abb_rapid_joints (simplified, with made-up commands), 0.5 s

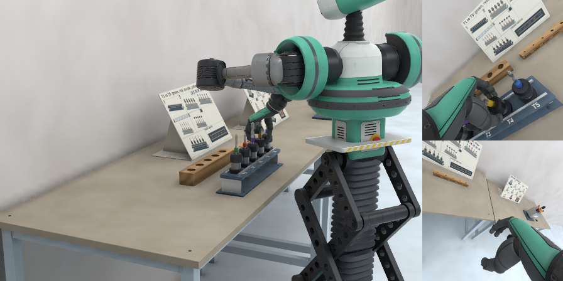R joints 130 118 -115 129 77 -71 8, 357 -421 1061, 0 1 -100, 100 9 0, 58, tips 15 10 124, 24 83 125, 6 83 125, -10 40 66, -22 40 59. L joints 86 37 -106 125 44 -100 128, 392 108 927, 0 0 -100, -80 -60 0, 39, tips 15 -18 125, 24 -71 126, 6 -72 126, -10 -40 66, -22 -40 59. Torso joints 321. Base. Camera -1479 1286 1473, 86 -45 -24, -46 -89 0
T_ROB_R: MoveAbsJ [130.1,118.2,-114.8,129.1,77.4,-70.6,8.5], v10, fine, tool0;
T_ROB_R: g_MoveTo 58.1;
T_ROB_R: Set_thumb [15.0,10.2,124.1];
T_ROB_R: Set_index [24.1,83.2,125.5];
T_ROB_R: Set_middle [6.5,83.3,125.4];
T_ROB_R: Set_ring [-9.9,39.9,66.1];
T_ROB_R: Set_little [-21.6,39.6,59.0];
T_ROB_L: MoveAbsJ [85.8,37.4,-105.6,125.0,44.2,-100.2,127.7], v10, fine, tool0;
T_ROB_L: g_MoveTo 38.5;
T_ROB_L: Set_thumb [15.1,-17.6,124.6];
T_ROB_L: Set_index [24.2,-70.5,125.8];
T_ROB_L: Set_middle [6.5,-71.7,125.8];
T_ROB_L: Set_ring [-9.7,-40.1,66.0];
T_ROB_L: Set_little [-21.5,-39.6,59.1];
Set_torso [320.7];
Set_base [0.0,0.0,0.0];

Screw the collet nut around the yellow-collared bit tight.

T_ROB_R: MoveAbsJ [130.2,118.2,-114.6,129.1,77.5,-70.7,8.5], v10, fine, tool0;
T_ROB_R: g_MoveTo 58.4;
T_ROB_R: Set_thumb [15.2,10.2,124.2];
T_ROB_R: Set_index [24.1,82.8,125.3];
T_ROB_R: Set_middle [6.4,83.4,125.2];
T_ROB_R: Set_ring [-9.9,39.8,66.2];
T_ROB_R: Set_little [-21.4,39.6,58.7];
T_ROB_L: MoveAbsJ [90.6,46.6,-111.3,131.6,36.3,-82.4,106.7], v80, fine, tool0;
T_ROB_L: g_MoveTo 19.0;
T_ROB_L: Set_thumb [17.4,-50.1,115.6];
T_ROB_L: Set_index [21.7,-54.5,121.0];
T_ROB_L: Set_middle [5.5,-56.9,120.3];
T_ROB_L: Set_ring [-9.6,-40.1,61.3];
T_ROB_L: Set_little [-21.1,-39.6,56.6];
Set_torso [319.7];
Set_base [0.0,-0.1,0.0];
